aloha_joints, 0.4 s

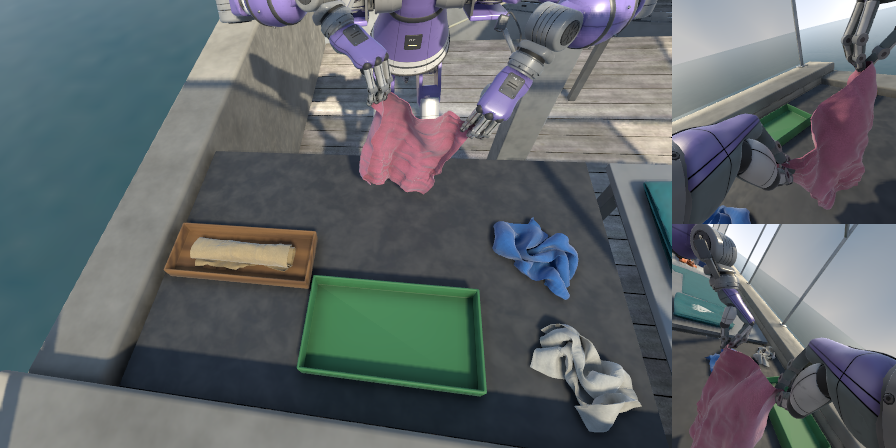R joints 143 59 -88 115 93 -54 22, 511 -104 1162, 21 19 -96, 72 64 28, 0, tips 16 45 122, 22 56 125, 4 54 124, -12 51 122. L joints 133 54 -91 109 95 -54 39, 524 89 1077, -11 -33 -94, -91 42 -4, 0, tips 13 -42 125, 22 -50 125, 4 -51 125, -13 -47 122. Torso joints 397. Base. Camera 1119 -97 1647, -52 -13 -85, -7 99 -11
[2.319, 0.948, -1.586, 1.908, 1.655, -0.940, 0.681, 0.00, 0.013, -0.042, 0.125, 0.022, -0.050, 0.125, 0.004, -0.051, 0.125, -0.013, -0.047, 0.122, 2.491, 1.022, -1.530, 2.015, 1.627, -0.945, 0.388, 0.00, 0.016, 0.045, 0.122, 0.022, 0.056, 0.125, 0.004, 0.054, 0.124, -0.012, 0.051, 0.122, 0.397, 0.000, 0.000, 0.000]

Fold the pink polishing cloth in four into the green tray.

[2.392, 0.933, -1.607, 2.009, 1.390, -0.985, 1.020, 0.00, 0.018, -0.067, 0.114, 0.019, -0.035, 0.119, 0.005, -0.043, 0.122, -0.013, -0.047, 0.122, 2.535, 0.991, -1.593, 2.080, 1.353, -1.053, 0.791, 0.00, 0.018, 0.060, 0.115, 0.020, 0.044, 0.120, 0.004, 0.050, 0.122, -0.012, 0.051, 0.122, 0.397, 0.000, 0.000, 0.000]
